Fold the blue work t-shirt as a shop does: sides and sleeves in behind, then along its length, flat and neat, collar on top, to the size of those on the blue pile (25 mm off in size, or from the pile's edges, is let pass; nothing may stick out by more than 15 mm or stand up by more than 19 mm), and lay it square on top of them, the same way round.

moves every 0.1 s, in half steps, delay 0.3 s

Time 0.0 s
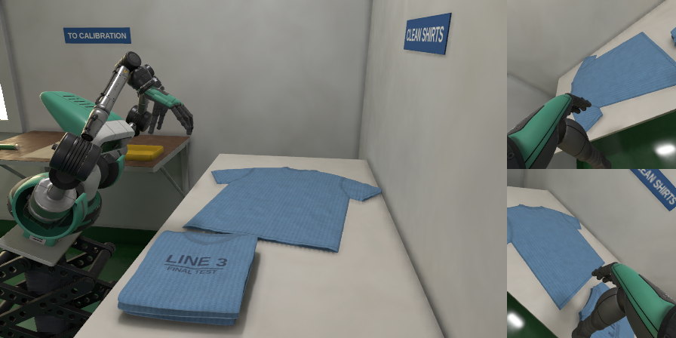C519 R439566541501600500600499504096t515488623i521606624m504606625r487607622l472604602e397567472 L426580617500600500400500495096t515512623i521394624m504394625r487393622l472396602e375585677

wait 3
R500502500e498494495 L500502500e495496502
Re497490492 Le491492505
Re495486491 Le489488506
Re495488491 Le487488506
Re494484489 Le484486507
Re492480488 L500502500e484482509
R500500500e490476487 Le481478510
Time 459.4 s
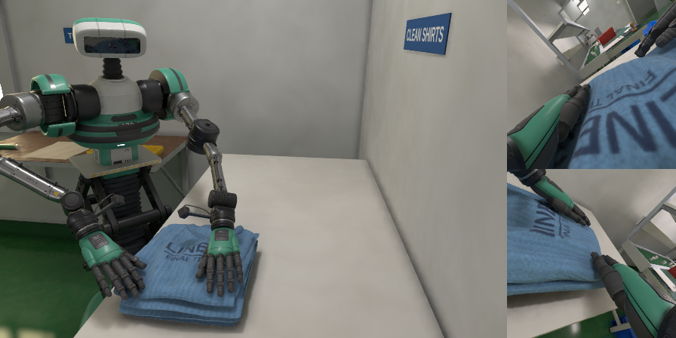C519 R424636448516599497569486429029t556604574i527642598m504654602r483645597l461623585e325552479 L483638449502596471494529595029t553395574i527356597m504346602r482355598l460377585e463576565

R510454491499520502500e514478497 L505452509504508500500t501500500
R513452490499520504500 L507450509504508500500
R513452488499522504500 L510448508504508501500
R515454484499522504500 L507452509504510501500t499500500
R516456481497522503500 L509450510504510500500
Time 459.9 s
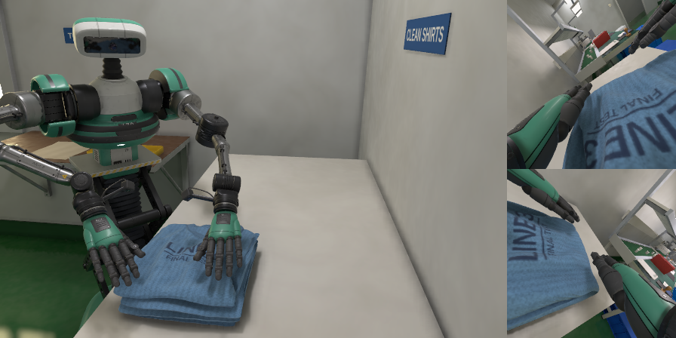C519 R426625446513599493556487418029t556604574i527643597m504654602r483645597l461623585e328548478 L484627451501597474500526597030t557396574i526356597m504346602r482355598l460377585e470571568

R518456481497520503500 L511450511504508500500t498499500
R519458480499522504500 L511452511504508500500
R519460480499520504500 L513454510504508500500t499500500
R519464480499520504500e541478499 L513456510506508500500t499500500
R519468480499518502500 L512458509504508500500t500501500
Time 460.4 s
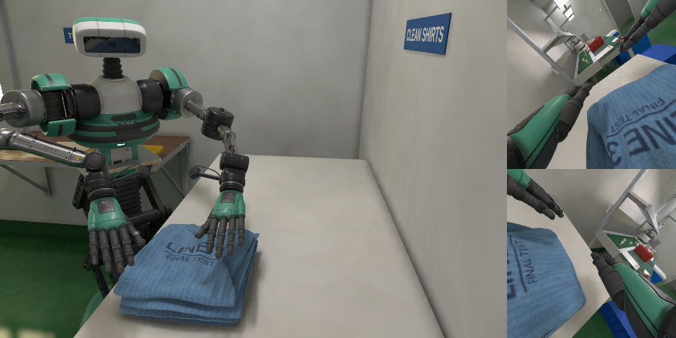C519 R430613441508599489539487409029t556604574i527643597m504654602r483645597l461623585e335544477 L487614454499598478508522597030t556396574i526356597m504346602r482355598l460377585e474566570

R518470481497516501500 L509462510504506500500t501500500
R516474483497514501500 L511466511504506500500
R514478482499514502500 L510470508
R513482484499512502500 L509474506502504501500t499500500
R510488491499508502500 L507482505502504501500t500501500
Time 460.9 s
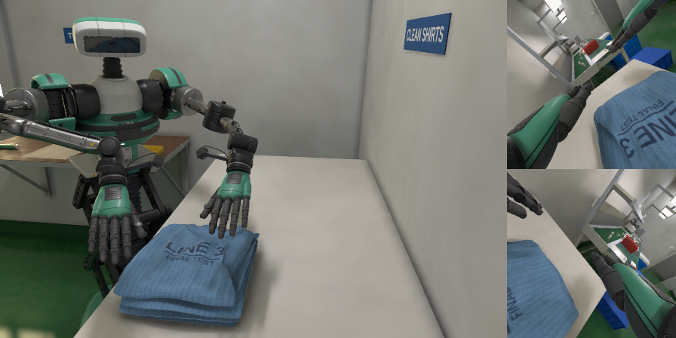C519 R435605436504599487524487404029t556604574i527643597m504654602r483645597l461623585e345540477 L490603457498598482514518597030t556396574i526356597m504346602r482355598l460377585e475560569

Lt499500500
R500498500 L499498502
hold
hold
Lt505503502i500502503m500501501
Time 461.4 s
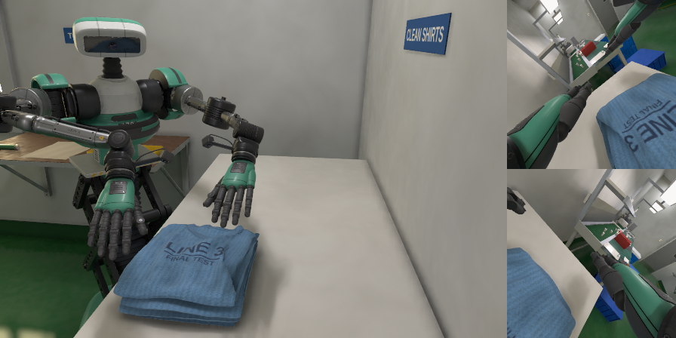C519 R437602433502599487517487402029t556604574i527643597m504654602r483645597l461623585e349540478 L491599458497599484517517597030t555396574i526356597m504346602r482355598l460377585e475558569

Lt520521513i498511511m500508507r501502503l500500501
Lt521550532i496524521m500523517r503512511l502503504
Lt496578544i495532522m500532517r504519516l505508509
Lt452591538i497523515m500535515r504527518l509514513
Lt442570519i498516508r503520511l509515513
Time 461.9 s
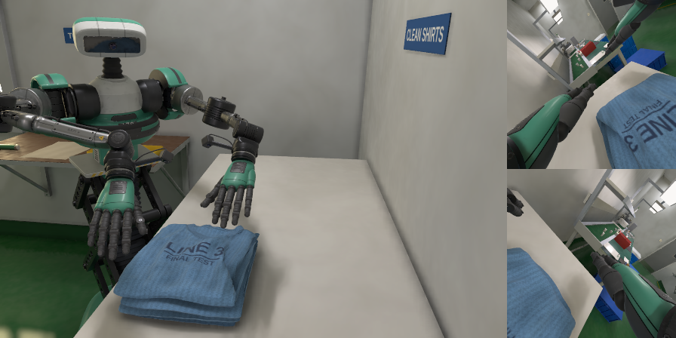C519 R437602433502599487517487402029t556604574i527643597m504654602r483645597l461623585e349540478 L491599458497599484517517597039t573415587i524367608m504356610r483359602l461378586e475558569

Lm500514504r502518508
Lt482516497l503505504
Lt493506498r500506502
Rt504497502i499498502m500499501
Rt519478513i498490511m500492507r500498503l500499501
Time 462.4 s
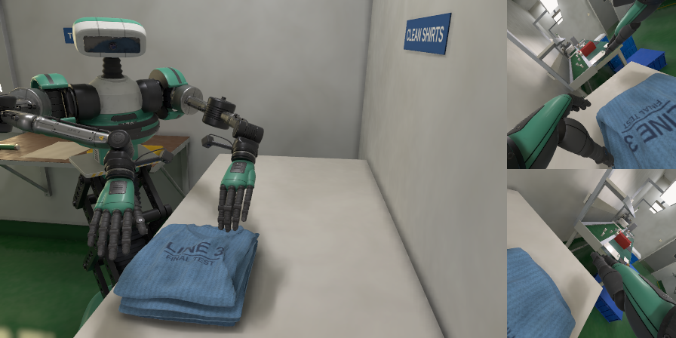C519 R437602433502599487517487402029t556604574i527643597m504654602r483645597l461623585e349540478 L491599458497599484517517597096t518510624i521394624m504393625r488391621l471395602e475558569

Rt520450532i496477520m500479516r501488511l502496505
Rt497423544i495468523m500466520r503481516l505492509
Rt453410538i497477515m500468515r504473518l509485514
Rt442429520i498484508m500478508r503481511l509484513
Rt457460503m500486502r502484507l506490508
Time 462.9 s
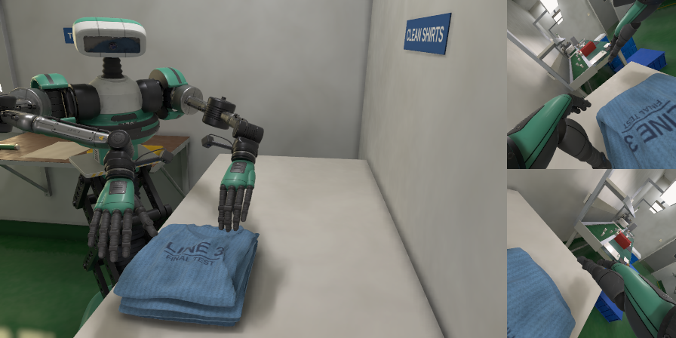C519 R437602433502599487517487402053t576559604i523622616m504633618r484634608l463619590e349540478 L491599458497599484517517597096t515513623i521394624m504394626r487393622l472395602e475558569

Rt481483497r501489504
Rt493494498
R502498501
R503498503r500499500 L501500503 B501499500
R502498505t499500500 L503500508 B501498499
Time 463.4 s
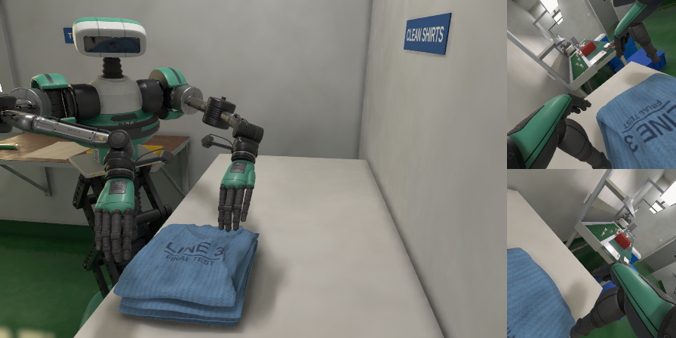C519 R437602433502599487517487402096t517488623i521606624m504607625r488608622l471605602e349540478 L491599458497599484517517597096t515513623i521394624m504394626r487393622l472395602e475558569

R503500508 L504500510 B502498498
R504500510 L504500512500498500500 B503497498
R507500514 L507498516 B504496498
R509500514500498500500 L509500516 B504496497
R509500516 L508500518 B505495496
